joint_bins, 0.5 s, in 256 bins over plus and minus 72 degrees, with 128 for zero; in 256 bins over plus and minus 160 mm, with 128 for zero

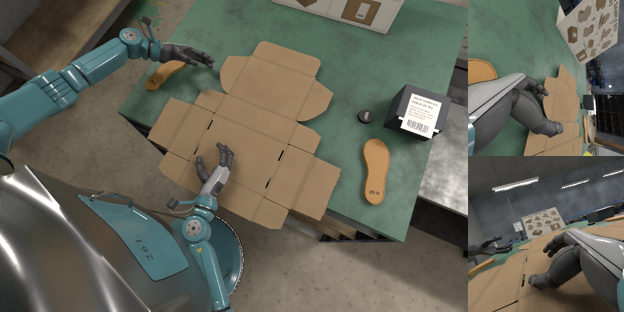R joints 1 11 -60 96 -87 -34 155, 363 86 19, 47 81 -35, 88 -37 31, 58, tips 19 12 124, 21 85 125, 4 84 125. L joints 37 42 -31 52 125 -59 33, 563 291 75, 10 -99 6, -73 -4 68, 66, tips 15 -6 124, 21 -87 125, 4 -87 125. Torso joints 361. Base. Camera 261 -176 707, 20 28 -94, 66 -75 -8

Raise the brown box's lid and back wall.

128 128 128 127 126 128 130 163 125 126 128 128 128 128 128 128 128 127 128 128 129 128 129 127 176 128 128 128 128 128 128 128 128 128 128 128 128 128
